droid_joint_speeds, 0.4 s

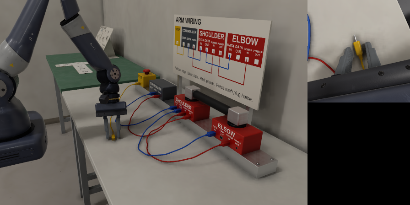R joints 4 40 109 -30 38 125, 400 -94 15, -8 -31 -95, -97 24 0, 29. Torso joints 529. Base. Camera 171 -921 467, 40 84 -36, 90 -43 0

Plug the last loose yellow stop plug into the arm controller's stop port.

[0.00, 0.00, -0.01, 0.00, 0.01, -0.01, 1.00, 0.000, 0.000, 0.000, 0.000]
